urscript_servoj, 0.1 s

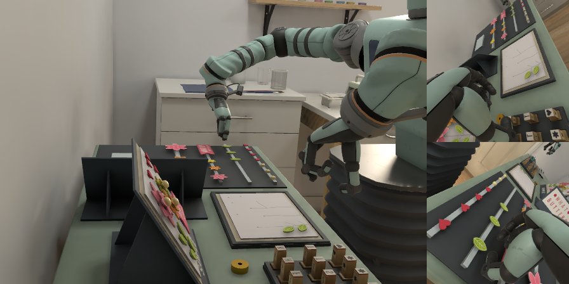R joints 52 84 -57 108 136 -64 -52, 427 -273 834, 0 0 -100, -1 100 0, 12, tips 14 22 90, 14 57 91, 5 37 62. L joints 62 114 -67 119 151 -51 -48, 398 360 935, 0 0 -100, -47 88 0, 25, tips 13 -13 91, 13 -65 92, 6 -36 63. Torso joints 196. Base. Camera 658 920 1152, -17 -95 -26, -99 16 5
servoj([0.9154, 1.4617, -0.9924, 1.8869, 2.3809, -1.1173, -0.9019]) # right
rq_move(217) # right
set_thumb([0.014, 0.022, 0.090]) # right
set_index([0.014, 0.057, 0.091]) # right
set_middle([0.005, 0.037, 0.062]) # right
servoj([1.0846, 1.9876, -1.1718, 2.0722, 2.6283, -0.8827, -0.8301]) # left
rq_move(174) # left
set_thumb([0.013, -0.013, 0.091]) # left
set_index([0.013, -0.065, 0.092]) # left
set_middle([0.006, -0.036, 0.063]) # left
set_torso([0.196])
set_base([0.000, 0.000, 0.0000])

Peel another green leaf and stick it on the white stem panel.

servoj([0.9043, 1.4613, -0.9940, 1.8955, 2.3680, -1.1032, -0.9051]) # right
rq_move(216) # right
set_thumb([0.014, 0.022, 0.091]) # right
set_middle([0.005, 0.037, 0.063]) # right
servoj([1.0849, 1.9861, -1.1701, 2.0737, 2.6213, -0.8820, -0.8224]) # left
set_base([0.000, 0.000, 0.0001])
